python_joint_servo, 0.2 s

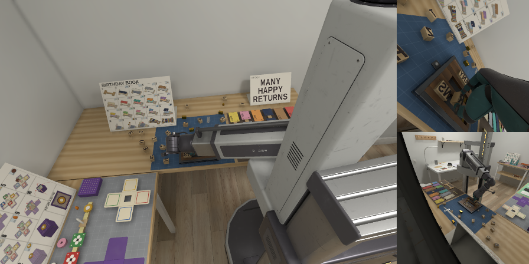R joints -66 75 60 -42 -84 73, 363 405 57, -4 -37 -93, 99 -11 0, 5, tips 15 28 122, 16 66 123, 7 32 71, -8 28 65, -17 31 57. Torso joints 692. Base. Camera -271 419 848, 69 -6 -72, -17 -98 -8
arm.servo_j([-1.154, 1.302, 0.060, -0.726, -1.473, 1.277])
arm.gripper.move(0.005)
arm.move_thumb(0.015, 0.028, 0.122)
arm.move_index(0.016, 0.066, 0.123)
arm.move_middle(0.007, 0.032, 0.071)
arm.move_ring(-0.008, 0.028, 0.065)
arm.move_little(-0.017, 0.031, 0.057)
torso.move(0.692)
base.move(0.000, 0.000, 0.000)

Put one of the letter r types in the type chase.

arm.servo_j([-1.151, 1.302, 0.061, -0.720, -1.477, 1.273])
arm.gripper.move(0.000)
arm.move_thumb(0.017, 0.047, 0.116)
arm.move_index(0.018, 0.046, 0.118)
arm.move_ring(-0.008, 0.028, 0.064)
arm.move_little(-0.016, 0.031, 0.057)
